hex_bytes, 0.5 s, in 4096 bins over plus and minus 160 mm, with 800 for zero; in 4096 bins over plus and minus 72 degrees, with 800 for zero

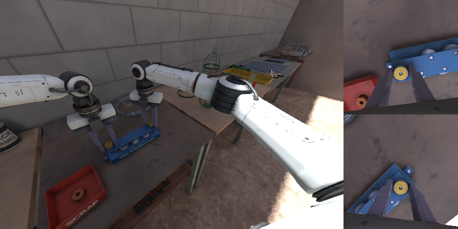R -104 383 424, 0 100 1, 97 0 -23, 38. L -258 383 295, 0 100 0, 80 0 60, 38. Base. Camera 1306, 0 61 79, 100 0 0

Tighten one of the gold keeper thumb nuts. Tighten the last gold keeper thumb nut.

80080080280C7FA7D1DA87FE8088018007FF7E1DA2800800800
